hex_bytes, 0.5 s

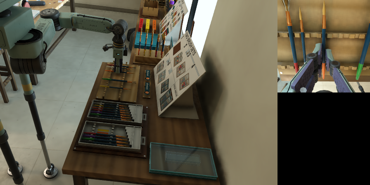R -52 680 1081, 0 100 0, -5 0 -100, 6. Base. Camera 1517, 6 61 79, 100 -10 0

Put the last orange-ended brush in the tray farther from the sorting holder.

8008CD69A7D28017FFFFF800800800
